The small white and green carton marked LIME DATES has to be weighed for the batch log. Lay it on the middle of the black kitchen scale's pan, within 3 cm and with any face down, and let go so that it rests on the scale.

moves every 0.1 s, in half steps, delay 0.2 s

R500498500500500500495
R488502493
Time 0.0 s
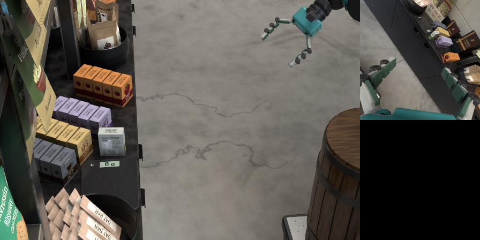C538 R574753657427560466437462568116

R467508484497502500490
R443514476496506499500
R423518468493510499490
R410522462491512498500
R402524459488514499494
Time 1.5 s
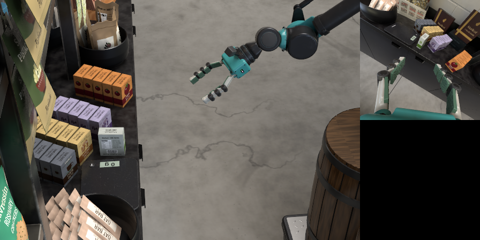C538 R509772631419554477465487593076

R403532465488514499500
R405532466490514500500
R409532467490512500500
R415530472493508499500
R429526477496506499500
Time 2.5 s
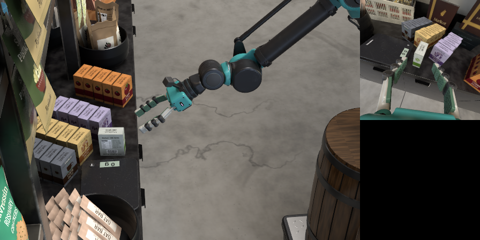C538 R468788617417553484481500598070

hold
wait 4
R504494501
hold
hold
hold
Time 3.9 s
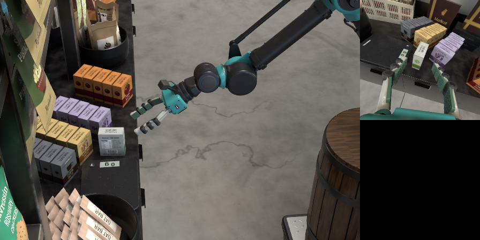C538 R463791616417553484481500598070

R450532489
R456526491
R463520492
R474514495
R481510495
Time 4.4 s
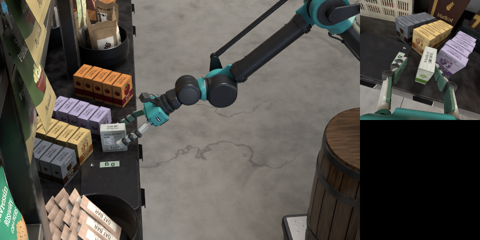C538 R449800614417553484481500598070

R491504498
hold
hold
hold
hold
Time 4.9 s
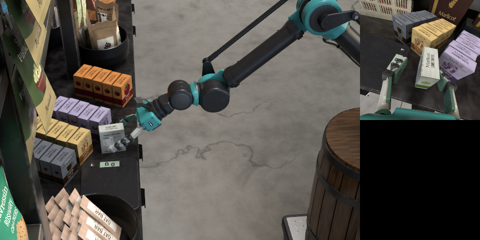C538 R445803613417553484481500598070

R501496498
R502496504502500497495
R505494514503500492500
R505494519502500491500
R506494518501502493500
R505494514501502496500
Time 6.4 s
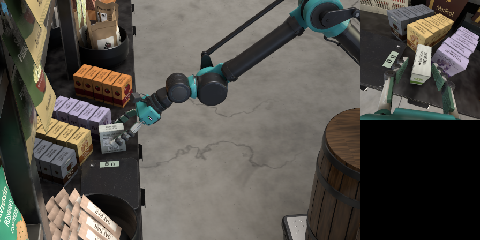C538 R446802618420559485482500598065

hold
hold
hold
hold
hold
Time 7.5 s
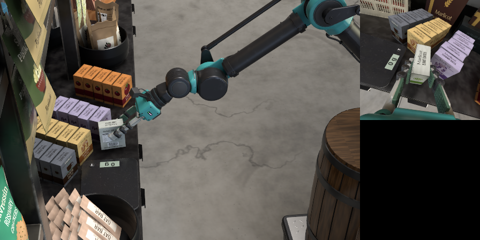C538 R446792618421559485482500598033

R501420498
R501436498
R503458500
R503480500
hold
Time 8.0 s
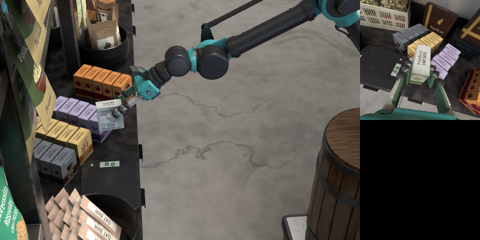C538 R446776617421559485482500598033

R500496500
hold
R501492488499498502500
R503486467
R504484442502494501500
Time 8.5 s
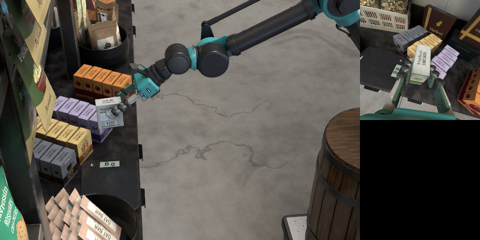C538 R446776617420559485481500598033

R505486420502490501500
R504488404500488500500
R503492396500486500500
R505502397500486500500
R503512398499486502500
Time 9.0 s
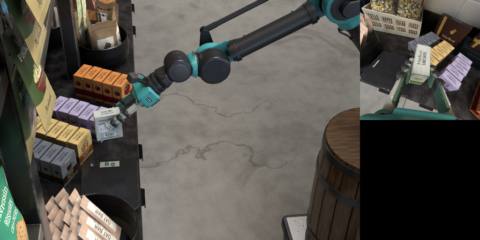C538 R447773595422559478473499596033

R503528406499486502500
R505546420500486500500
R503556441500488500500
R502560461
R502556478500496500500
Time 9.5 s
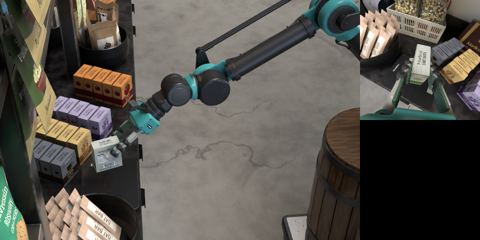C538 R447783572425558469461499592033

R503548490
R504538495
R501528498
R503516500
R502506501
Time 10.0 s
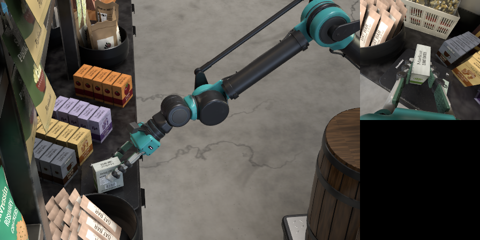C538 R447796569425558468460499592033

R503502500
hold
hold
R500498500
hold
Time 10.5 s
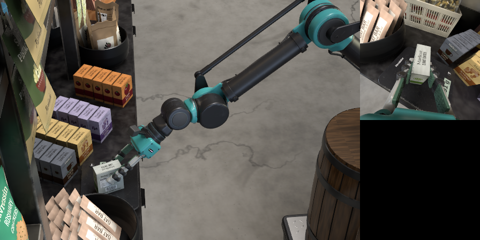C538 R447798569425558468460499592033

R500498500500500500528
hold
hold
hold
hold
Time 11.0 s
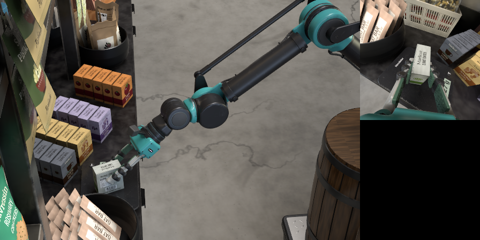C538 R447798569426558467460500592039

hold
hold
hold
R510490503
R525478510
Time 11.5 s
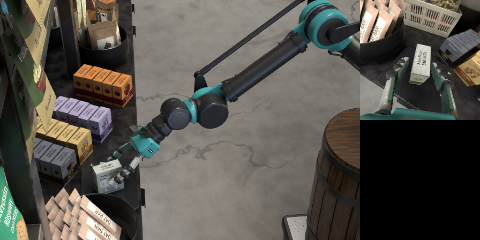C538 R447798569426558468460500592061

R543464516
R556452523
R565442528
R569438529
R567436527
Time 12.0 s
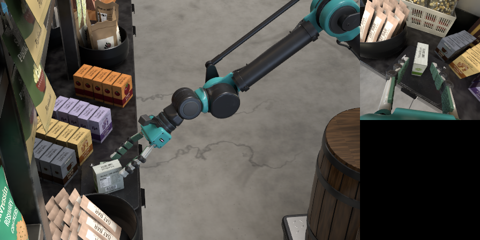C538 R459788574425558468460499592061

R561434525
R551440522
R540452516
R525468510
R512484504
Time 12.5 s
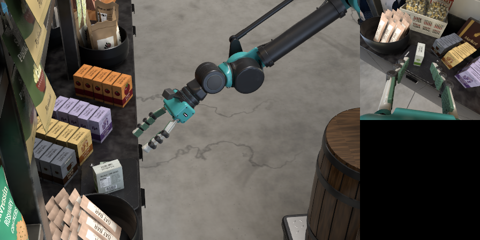C538 R474772580426558468460500592061

hold
hold
hold
hold
hold
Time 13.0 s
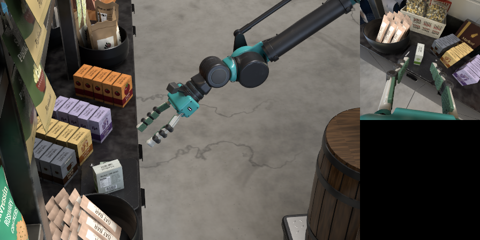C538 R475771581426558468460500592061

hold
hold
hold
hold
hold
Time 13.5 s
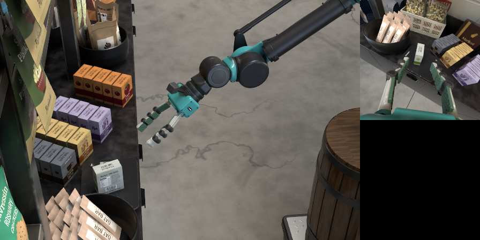C538 R475771581426558468460500592061

done
